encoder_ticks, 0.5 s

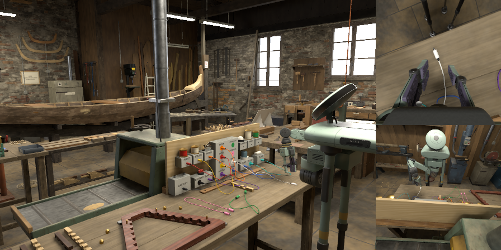R joints 104 107 -68 126 127 -105 -130, 455 -186 96, -21 8 -97, 36 93 0, 45. Torso joints 581. Base. Camera -389 1554 698, 71 -69 -16, -70 -72 -2
3232,3266,1274,3480,3490,849,564,45,581,0,0,2048

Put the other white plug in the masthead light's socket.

3239,3246,1250,3561,3433,855,364,45,581,0,0,2048
